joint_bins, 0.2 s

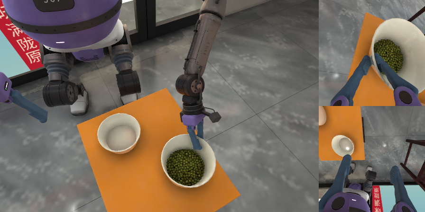R joints 81 15 -78 73 79 -97 57, 562 -69 773, 0 0 -100, 0 -100 0, 100. L joints 51 48 -89 75 21 -32 117, 600 381 506, 65 6 -76, 58 -69 44, 6. Torso joints 58. Camera 834 185 1159, -53 12 -84, 21 98 1

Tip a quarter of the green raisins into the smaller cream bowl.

128 128 128 128 128 128 128 255 128 128 128 128 128 128 128 0 128
